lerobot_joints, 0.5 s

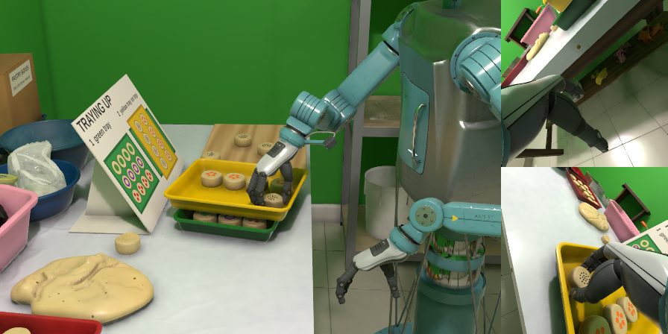R joints 49 3 -62 98 14 -84 41, 470 77 843, 0 0 -100, 89 45 0, 41, tips 16 18 124, 21 73 126, 4 73 126. L joints -31 28 -14 129 -9 -52 36, 275 240 695, 0 0 -100, -100 0 0, 96, tips 15 12 123, 21 -106 124, 4 -106 125. Torso joints 277. Base. Camera 560 1309 1449, -3 -92 -39, -100 4 -1
{"right_j1.pos": 49.0, "right_j2.pos": 2.7, "right_j3.pos": -61.7, "right_j4.pos": 97.8, "right_j5.pos": 14.1, "right_j6.pos": -84.4, "right_j7.pos": 40.9, "right_grip.pos": 42, "right_thumb_x.pos": 15.8, "right_thumb_y.pos": 17.8, "right_thumb_z.pos": 124.3, "right_index_x.pos": 21.2, "right_index_y.pos": 73.2, "right_index_z.pos": 125.7, "right_middle_x.pos": 4.3, "right_middle_y.pos": 73.4, "right_middle_z.pos": 125.9, "left_j1.pos": -30.5, "left_j2.pos": 28.1, "left_j3.pos": -13.7, "left_j4.pos": 129.2, "left_j5.pos": -8.9, "left_j6.pos": -51.8, "left_j7.pos": 35.8, "left_grip.pos": 100, "left_thumb_x.pos": 15.2, "left_thumb_y.pos": 12.0, "left_thumb_z.pos": 123.1, "left_index_x.pos": 21.2, "left_index_y.pos": -105.6, "left_index_z.pos": 124.2, "left_middle_x.pos": 4.1, "left_middle_y.pos": -106.2, "left_middle_z.pos": 125.3, "t1.pos": 277.2, "forward.pos": 0.0, "left.pos": 0.0, "turn_left.pos": 0.0}

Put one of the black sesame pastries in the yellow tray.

{"right_j1.pos": 49.0, "right_j2.pos": 2.8, "right_j3.pos": -61.7, "right_j4.pos": 97.9, "right_j5.pos": 14.2, "right_j6.pos": -84.4, "right_j7.pos": 40.9, "right_grip.pos": 48, "right_thumb_x.pos": 15.6, "right_thumb_y.pos": 15.6, "right_thumb_z.pos": 124.2, "right_index_x.pos": 21.2, "right_index_y.pos": 76.7, "right_index_z.pos": 125.7, "right_middle_x.pos": 4.3, "right_middle_y.pos": 76.7, "right_middle_z.pos": 125.9, "left_j1.pos": -30.5, "left_j2.pos": 28.0, "left_j3.pos": -13.7, "left_j4.pos": 129.2, "left_j5.pos": -8.9, "left_j6.pos": -51.8, "left_j7.pos": 35.8, "left_grip.pos": 100, "left_thumb_x.pos": 15.2, "left_thumb_y.pos": 12.0, "left_thumb_z.pos": 123.1, "left_index_x.pos": 21.2, "left_index_y.pos": -105.6, "left_index_z.pos": 124.3, "left_middle_x.pos": 4.1, "left_middle_y.pos": -106.2, "left_middle_z.pos": 125.3, "t1.pos": 277.2, "forward.pos": 0.2, "left.pos": 0.0, "turn_left.pos": 0.0}
